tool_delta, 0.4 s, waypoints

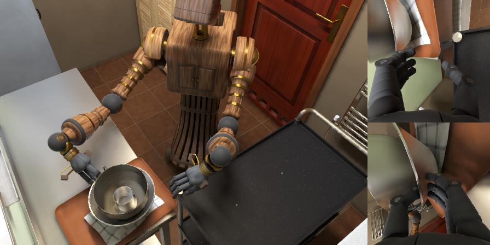R -333 1096 590, 71 54 -46, -45 84 29, 0, tips 0 -14 145, 23 2 146, 0 2 146, -23 2 146. L -9 1083 539, -61 76 -21, 73 65 22, 56, tips 0 38 145, 23 -36 147, 0 -36 147, -23 -36 147. Camera 1180, 0 77 64, 100 0 0

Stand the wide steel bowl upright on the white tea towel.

R500507502501500500508t500496500i500506500m500506500r500506500 L500499500500500500499t500499500i500500500m500500500r500500500
